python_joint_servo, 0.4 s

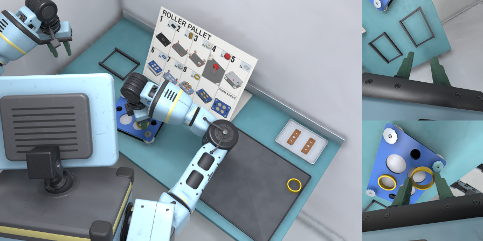R joints 117 30 -76 105 90 -103 136, 484 -113 89, 0 0 -100, -88 -47 0, 46. L joints 141 19 -89 53 101 -108 -126, 627 180 251, 0 0 -100, -29 96 0, 36. Torso joints 360. Base. Camera -142 -366 1231, 49 9 -87, 14 -99 -2
right.servo_j([2.040, 0.527, -1.328, 1.831, 1.577, -1.789, 2.380])
right.gripper.move(0.046)
left.servo_j([2.467, 0.324, -1.549, 0.928, 1.768, -1.886, -2.204])
left.gripper.move(0.036)
torso.move(0.360)
base.move(0.000, 0.000, 0.000)

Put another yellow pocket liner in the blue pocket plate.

right.servo_j([2.044, 0.477, -1.368, 1.775, 1.553, -1.748, 2.373])
right.gripper.move(0.037)
left.servo_j([2.471, 0.324, -1.548, 0.927, 1.769, -1.888, -2.204])
torso.move(0.359)
